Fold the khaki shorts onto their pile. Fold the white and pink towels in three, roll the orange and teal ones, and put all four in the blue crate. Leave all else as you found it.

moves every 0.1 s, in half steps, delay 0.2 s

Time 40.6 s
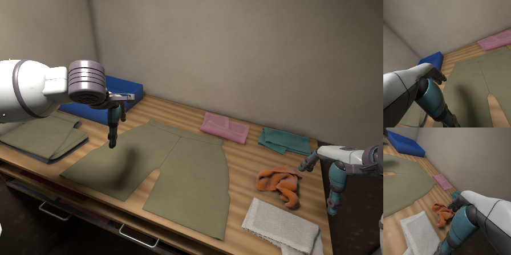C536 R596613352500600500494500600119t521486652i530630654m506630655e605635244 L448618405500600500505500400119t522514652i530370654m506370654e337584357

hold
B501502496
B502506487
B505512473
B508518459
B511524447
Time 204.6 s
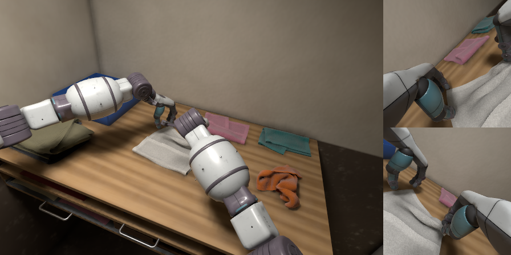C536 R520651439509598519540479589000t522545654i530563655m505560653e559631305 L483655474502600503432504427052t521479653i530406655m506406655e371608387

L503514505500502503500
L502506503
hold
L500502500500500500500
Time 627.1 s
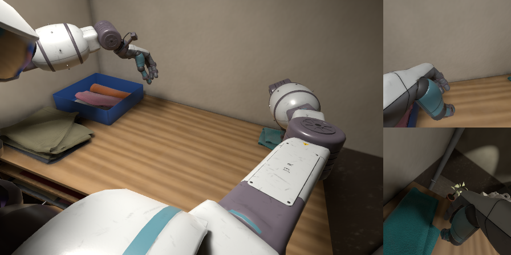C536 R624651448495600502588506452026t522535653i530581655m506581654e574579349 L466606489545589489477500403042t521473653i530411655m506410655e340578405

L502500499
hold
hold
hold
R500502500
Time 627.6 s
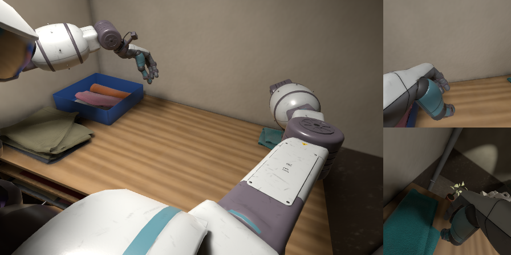C536 R625651448495600503587505451026t522535653i530581655m506581654e574579350 L466605489546588489477500403042t521473653i530411655m506410655e340578405

R500506503
R500514503
R498522504
R497528502
R495532503
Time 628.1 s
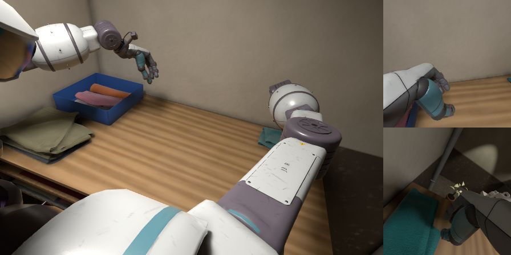C536 R625652449495600503587505451026t522535653i530581655m506581654e573580350 L466605489546588489477500403042t521473653i530411655m506410655e340578405

R496530505
R496524505
R498516504
R500512500
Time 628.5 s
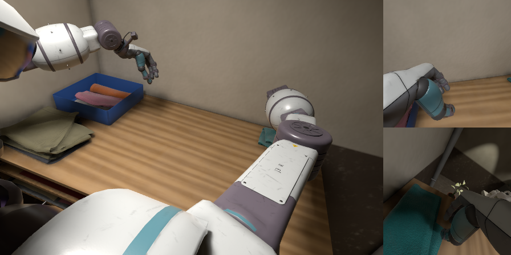C536 R624658450495600503587505451026t522535653i530581655m506581654e570583352 L466605489546588489477500403042t521473653i530411655m506410655e340578405

hold
hold
hold
hold
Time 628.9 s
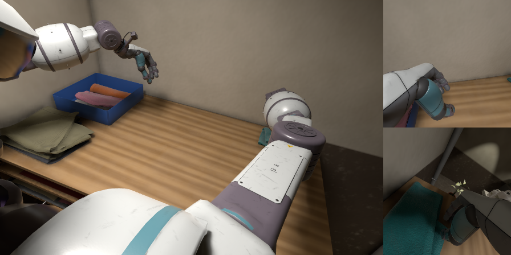C536 R624661450496600503587505451026t522535653i530581655m506581654e568585353 L466605489546588489477500403042t521473653i530411655m506410655e340578405

R498502501
R498506501
R500510500
R500512500
R501514502
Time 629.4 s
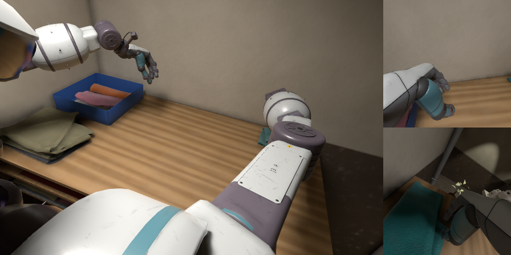C536 R624661450496600503587505451026t522535653i530581655m506581654e568585353 L466605489546588489477500403042t521473653i530411655m506410655e340578405

R501514502
R500510500
R500510500t500499501
hold
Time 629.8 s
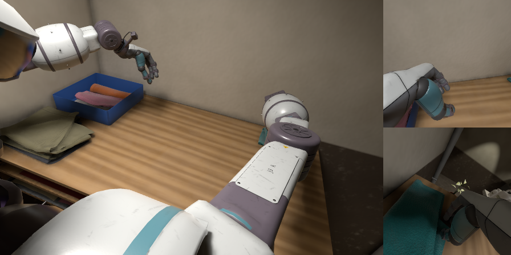C536 R624664450496600503587505451025t522535653i530581655m506581654e566586354 L466605489546588489477500403042t521473653i530411655m506410655e340578405

R500510500498500501500i500501500
hold
hold
R498508501t500502500i500499500m500499500
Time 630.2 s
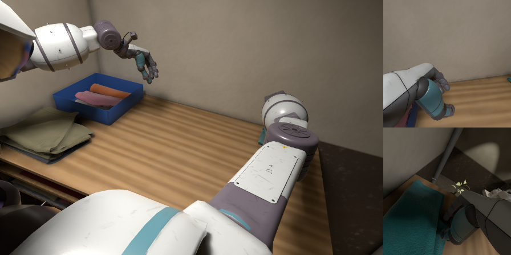C536 R624664450496600503587505451026t522535653i530580654m506581654e566587355 L466605489546588489477500403042t521473653i530411655m506410655e340578405

R497506502t500506500i500496501m500496501
R495506503i500496500m500496500
R493506505t500506500i500495500m500495500
R493508505500500503500t500506500i500492500m500494500
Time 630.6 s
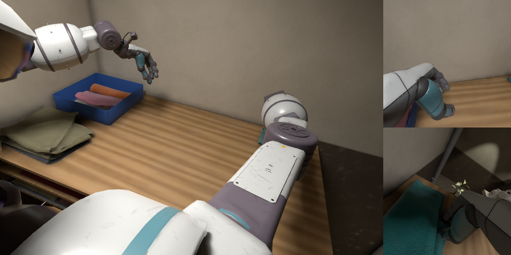C536 R624664450496600503587505451022t522537654i530580655m506579655e565587355 L466605489546588489477500403042t521473653i530411655m506410655e340579405

R495506503t500505500i500494500
R494506502t500505500i500493500m500495500
R492508503501500502500t500506500i500492499m500494500
R495506503t500505500i500493500m500494500
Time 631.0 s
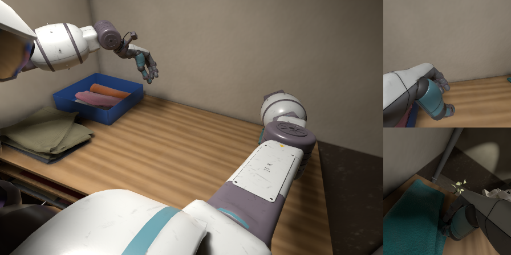C536 R623664451496600503587505451009t522544654i530574655m506573655e565586356 L466605489546588489477500403042t521473653i530411655m506410655e340578405

R495506503t500506499i500492499m500494499
R497506502500500503500t500506499i500493499m500494499
Rt500506500i500493499m500495500
R500504500501500502500t500505500m500495500
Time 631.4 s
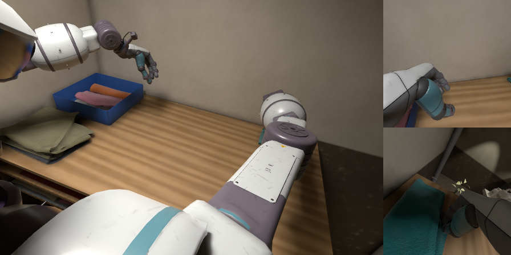C536 R622664451495600503587506451000t522548654i530568656m506567655e565586355 L466605489546588489477500403042t521473653i530411655m506410655e340578405

Rt500507498i500494498m500499499
R502504499t502521492i499484494m501494497
R502504499500500503500t504533485i498476490m501490495
Rt505537483i498474488m501489495
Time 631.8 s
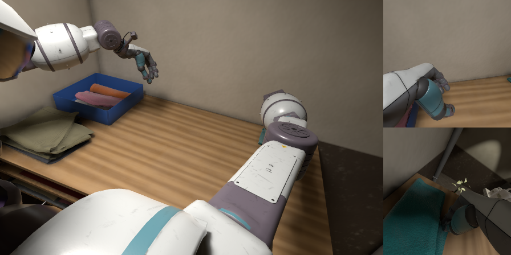C536 R622664451494600504587507451000t521551654i530564655m506562654e565586355 L466605489546588489477500403042t521473653i530411655m506410655e340578405

hold
Rt506536483
Ri498475488m501492495
hold
R499498498
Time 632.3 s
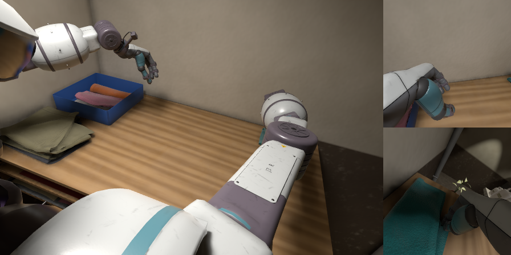C536 R622664451493600504587508451000t520554653i530563655m505559653e565586355 L466605489546588489477500403042t521473653i530411655m506410655e340578405

R497494500499500498500
R496486498
R492480499
R490472500
R487470499499500498500
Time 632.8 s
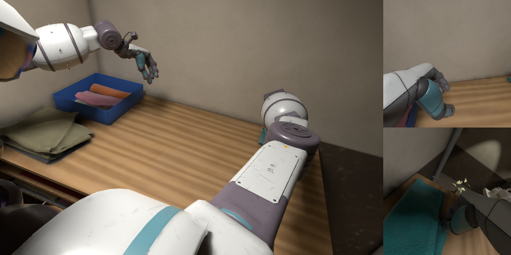C536 R621663451493600504587507451000t520554653i530563655m505558653e567586354 L466605489546588489477500403042t521473653i530411655m506410655e340578405

R484468499499498498500e521478488
R483470497500498497500e523476484
R483468497500498497500e523480484
R483470497500498497500t502498500i500499500m501506502e518484485
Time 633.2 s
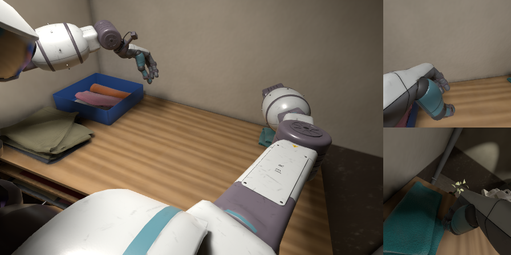C536 R619657451495600503587506451000t520554653i530563655m505558653e571582352 L466605489546588489477500403042t521473653i530411655m506410655e340579405

R485476496500498497500i500501500
R484476499500496497500
R489482498
R492494499500498500500t502506498i499496498m500499499
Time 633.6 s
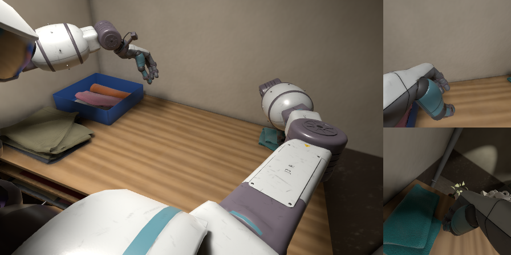C536 R615650450498600504588504453000t520552653i530565656m506562654e575579348 L466605489546588489477500403042t521473653i530411655m506410655e340579405

Rt502505498m500499499
R498500501t501503499i500497499m500499500
Rt501502499i500498499
R500500500
